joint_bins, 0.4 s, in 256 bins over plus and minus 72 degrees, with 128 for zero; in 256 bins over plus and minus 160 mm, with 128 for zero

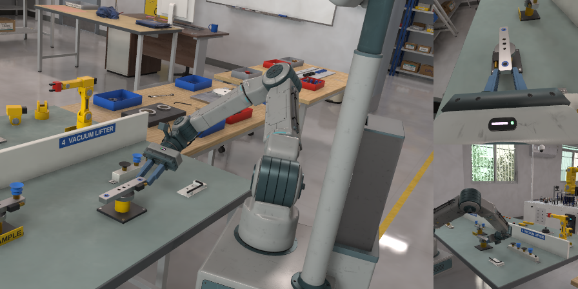R joints 82 60 55 109 10 53 -118, 467 -136 76, 20 83 -53, 97 -24 0, 30. Torso joints 504. Camera -64 1099 717, 24 -91 -35, -94 -30 14

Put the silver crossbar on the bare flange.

128 129 127 128 128 128 128 46 128
